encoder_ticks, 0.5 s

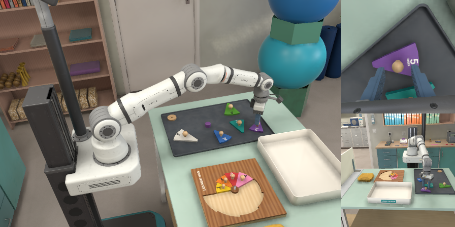R joints -10 69 44 0 67 43, 788 136 54, -1 1 -100, -53 -85 0, 42. Torso joints 550. Base. Camera 199 -983 1005, 10 80 -59, 98 -18 -6
1929,2831,2554,2053,2811,2532,42,550,0,0,2048

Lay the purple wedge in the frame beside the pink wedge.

1930,2846,2556,2055,2789,2530,12,550,0,0,2048
